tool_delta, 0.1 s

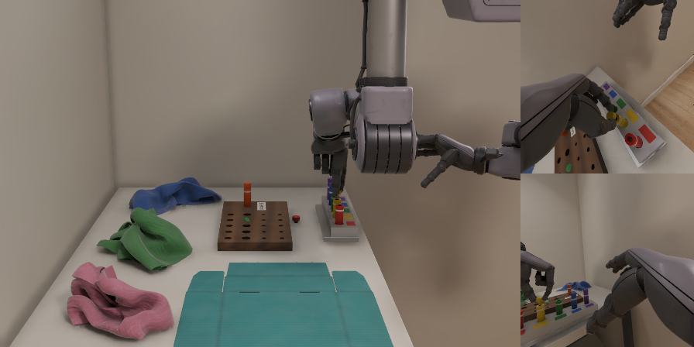R 360 401 1618, -89 44 -6, -36 -62 70, 96, tips 15 -12 123, 26 105 124, 5 106 125, -16 106 122, -40 102 103. L 170 431 1515, 0 100 0, -19 0 -98, 4, tips 15 -33 124, 22 -60 125, 5 -44 64, -12 -42 57, -28 -39 52. Base. Camera 533, 0 25 97, 100 0 0

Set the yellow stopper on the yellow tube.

R500500500t500500500i500500500r500500500 L500500506500500500496t501494499i499507498m500500500r500501501l500500500
